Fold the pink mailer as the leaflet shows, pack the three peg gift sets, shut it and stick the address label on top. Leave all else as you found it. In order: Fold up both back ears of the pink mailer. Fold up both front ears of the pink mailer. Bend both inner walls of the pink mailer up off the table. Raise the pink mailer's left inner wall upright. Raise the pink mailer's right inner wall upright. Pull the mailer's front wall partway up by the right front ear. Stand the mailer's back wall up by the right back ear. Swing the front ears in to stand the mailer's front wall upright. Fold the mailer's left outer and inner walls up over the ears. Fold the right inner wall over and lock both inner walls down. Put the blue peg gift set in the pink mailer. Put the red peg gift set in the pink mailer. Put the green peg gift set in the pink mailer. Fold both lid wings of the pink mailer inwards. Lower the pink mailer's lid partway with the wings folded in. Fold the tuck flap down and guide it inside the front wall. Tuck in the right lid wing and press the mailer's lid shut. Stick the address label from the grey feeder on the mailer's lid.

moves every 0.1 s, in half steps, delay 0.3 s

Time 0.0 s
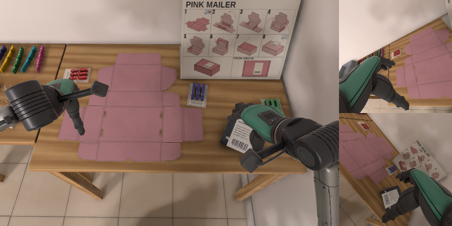C560 R547625306501600500469501595096t515488623i521606624m504606625r487607622l472604602e578640233 L445625324500600499531499405096t515512623i521394624m504394625r487393622l472396602e378594263

hold
B503500495
B509498481
B518496463
B526494447
B532493436
B534493431
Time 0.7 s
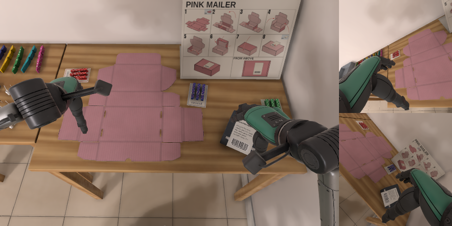C560 R551625304501600500474500597096t515488623i521606624m504606625r487607622l472604602e579640231 L450625327500600500527500404096t515512623i521394624m504394625r487393622l472396602e380594270

B533493433
B528494442
B522495455
B513497473
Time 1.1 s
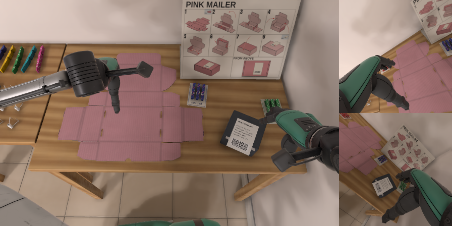C560 R568625302500600499492501600096t515488623i521606624m504606625r487607622l472604602e581640223 L473625343499600499509499400096t515512623i521394624m504394625r487393622l472396602e393594299

hold
hold
R497496495
hold
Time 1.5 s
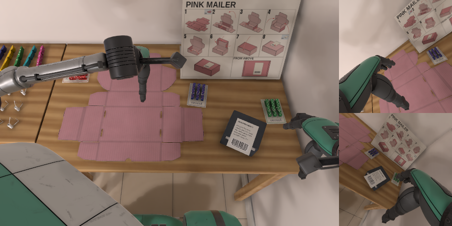C560 R577625299500600499501501600096t515488623i521606624m504606625r487607622l472604602e582640219 L485625348499600499500499400096t515512623i521394624m504394625r487393622l472396602e402594311

hold
hold
hold
hold
